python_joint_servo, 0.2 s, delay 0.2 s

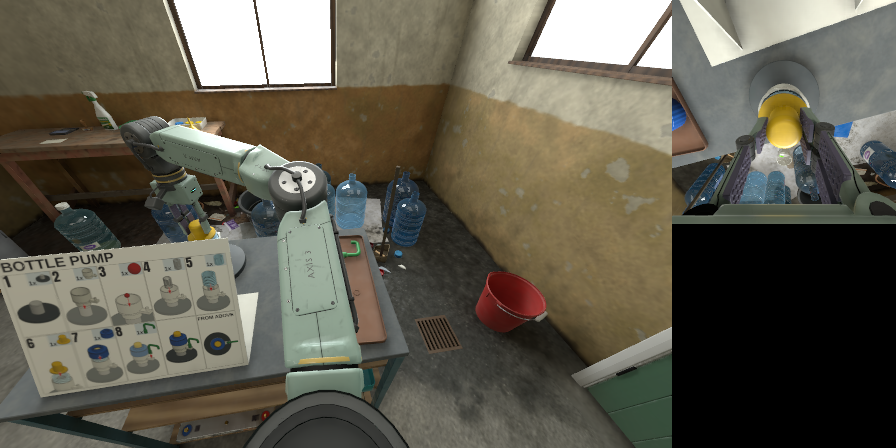R joints 2 107 -90 67 -75 97 -100, 750 331 175, 0 0 -100, 25 97 0, 39. Torso joints 605. Base. Camera 240 -8 584, 76 -7 -65, -10 -100 0
arm.servo_j([0.040, 1.865, -1.563, 1.166, -1.304, 1.694, -1.745])
arm.gripper.move(0.039)
torso.move(0.605)
base.move(0.000, 0.000, 0.000)

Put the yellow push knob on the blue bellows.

arm.servo_j([0.040, 1.866, -1.562, 1.167, -1.303, 1.694, -1.744])
arm.gripper.move(0.074)
